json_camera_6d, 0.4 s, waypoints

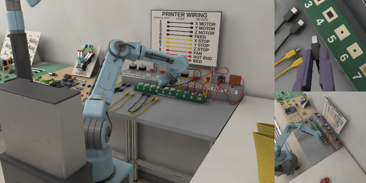R 150 -37 1524, -32 53 79, 81 -28 52, 12. Base. Camera 1419, -1 -94 -34
{"arm": {"position": [0.150, -0.037, 1.524], "rotation": [-0.495, -0.801, 0.337, 0.808, -0.283, 0.517], "gripper": 0.012}, "base": [0.000, 0.000, 0.000]}

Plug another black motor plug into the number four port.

{"arm": {"position": [0.137, -0.099, 1.551], "rotation": [-0.753, -0.187, 0.631, 0.638, -0.440, 0.632], "gripper": 0.006}, "base": [0.000, 0.000, 0.000]}
